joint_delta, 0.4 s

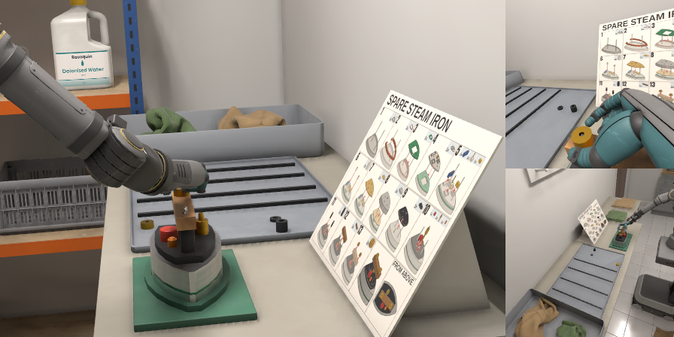R joints 58 40 43 112 64 39 -62, 509 40 147, -7 83 -56, 100 8 0, 20, tips 12 17 104, 13 62 105, 5 37 61. Torso joints 539. Base. Camera 453 -1154 467, 14 96 -24, 99 -15 -4

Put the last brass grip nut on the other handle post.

R503476505502496509512504t500497500i500503500m500500501 B500500500
